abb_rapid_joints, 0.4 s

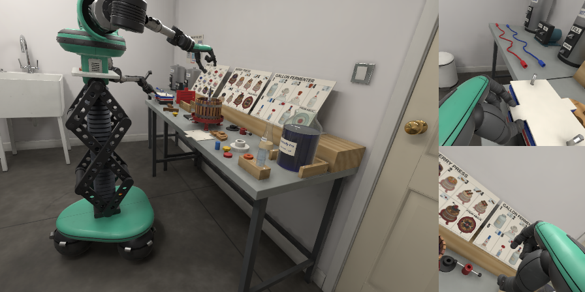R joints 33 87 -40 140 18 -53 77, 466 -257 1147, 51 0 -86, 86 0 51, 32, tips 15 14 124, 15 79 125, 6 44 74, -10 40 66, -22 39 59. L joints 10 16 45 69 8 -29 56, 447 669 862, 73 0 -69, -1 -100 -2, 12, tips 17 -28 124, 17 -67 125, 7 -45 63, -10 -43 56, -22 -42 51. Torso joints 378. Base. Camera -87 -1326 1184, 49 80 -35, 87 -49 10
T_ROB_R: MoveAbsJ [32.7,87.4,-40.0,140.0,17.7,-53.4,77.5], vmax, fine, tool0;
T_ROB_R: g_MoveTo 32.4;
T_ROB_R: Set_thumb [14.8,14.2,123.9];
T_ROB_R: Set_index [14.8,79.1,125.1];
T_ROB_R: Set_middle [6.4,43.9,73.9];
T_ROB_R: Set_ring [-9.8,40.0,65.7];
T_ROB_R: Set_little [-21.8,39.5,59.2];
T_ROB_L: MoveAbsJ [9.5,16.1,45.3,68.9,7.9,-28.8,56.3], vmax, fine, tool0;
T_ROB_L: g_MoveTo 12.5;
T_ROB_L: Set_thumb [16.8,-28.4,124.2];
T_ROB_L: Set_index [17.0,-66.7,125.1];
T_ROB_L: Set_middle [6.6,-45.0,62.8];
T_ROB_L: Set_ring [-10.0,-42.7,55.9];
T_ROB_L: Set_little [-22.1,-42.2,50.9];
Set_torso [378.2];
Set_base [0.0,0.0,0.0];

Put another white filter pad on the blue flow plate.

T_ROB_R: MoveAbsJ [32.8,87.3,-39.9,140.0,17.7,-53.5,77.3], vmax, fine, tool0;
T_ROB_R: g_MoveTo 32.3;
T_ROB_R: Set_thumb [14.9,13.6,123.8];
T_ROB_R: Set_index [15.3,79.6,125.0];
T_ROB_R: Set_middle [6.4,43.9,74.0];
T_ROB_R: Set_ring [-9.9,40.2,65.5];
T_ROB_R: Set_little [-21.3,39.4,58.6];
T_ROB_L: MoveAbsJ [9.6,16.7,44.8,65.8,10.1,-25.9,55.7], vmax, fine, tool0;
T_ROB_L: g_MoveTo 0.0;
T_ROB_L: Set_thumb [19.7,-59.6,112.0];
T_ROB_L: Set_index [20.4,-34.9,111.2];
T_ROB_L: Set_ring [-10.5,-42.1,56.3];
T_ROB_L: Set_little [-21.7,-42.3,51.0];
